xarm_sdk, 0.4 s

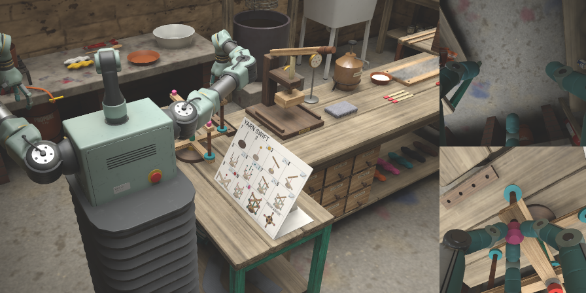R 456 -626 1031, 0 1 -100, -50 86 1, 16, tips 0 -15 146, 16 9 146, -13 8 146. L 596 199 1145, 0 1 -100, -24 97 1, 84, tips 0 50 147, 44 -25 147, -43 -25 146. Base. Camera -1076 327 1959, 71 -43 -56, -53 -85 -1
right.set_servo_cartesian([455.8, -626.3, 1030.6, 179.6, 0.0, -149.7])
right.set_gripper_position(95)
right.move_thumb(0.0, -14.6, 146.2)
right.move_index(15.9, 8.7, 146.0)
right.move_middle(-13.1, 7.8, 146.2)
left.set_servo_cartesian([595.9, 199.4, 1144.8, 179.7, 0.2, -166.4])
left.set_gripper_position(502)
left.move_thumb(0.0, 49.9, 146.7)
left.move_index(43.5, -25.1, 146.7)
left.move_middle(-43.1, -24.9, 146.5)
base.move(0.0, 0.0, 0.0)

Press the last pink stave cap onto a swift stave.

right.set_servo_cartesian([454.7, -624.1, 1021.4, 179.7, 0.7, -149.7])
right.set_gripper_position(135)
right.move_thumb(1.0, 13.5, 127.8)
right.move_index(-18.4, -11.2, 117.8)
right.move_middle(20.3, -12.1, 117.6)
left.set_servo_cartesian([595.8, 199.3, 1144.9, 179.6, 0.1, -166.4])
left.move_thumb(0.0, 50.0, 146.7)
left.move_index(43.5, -25.2, 146.7)
left.move_middle(-43.5, -25.0, 146.4)
